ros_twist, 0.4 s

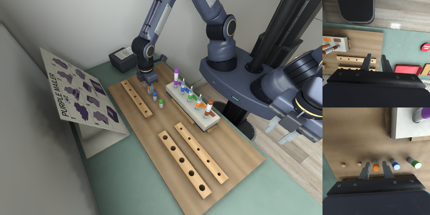R 487 -229 48, 0 0 -100, 6 100 0, 36. L 389 273 218, 0 0 -100, 6 100 0, 30. Camera 742 252 611, -33 -50 -80, -80 59 -4

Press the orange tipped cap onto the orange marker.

right_twist: {linear: {x: -0.001, y: 0.000, z: -0.009}, angular: {x: 0.00, y: 0.00, z: 0.00}}
right_gripper: {position: 0.000}
left_twist: {linear: {x: 0.000, y: 0.000, z: 0.000}, angular: {x: 0.00, y: 0.00, z: 0.00}}
left_gripper: {position: 0.030}
